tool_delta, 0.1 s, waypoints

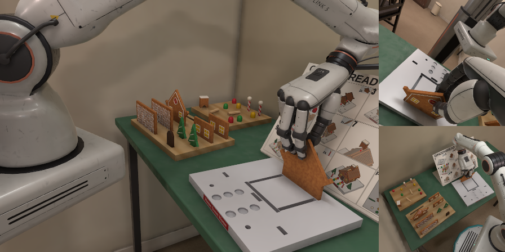R 266 286 595, -3 100 -1, -92 -3 -39, 3, tips 22 54 177, 34 78 178, 9 78 178, -14 60 80, -31 59 72. Base. Camera 1181, 1 37 93, 100 -3 0

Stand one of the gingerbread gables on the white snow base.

R500500501500500500504t500498500i500502500m500502500r500500500l501500500 B501500500
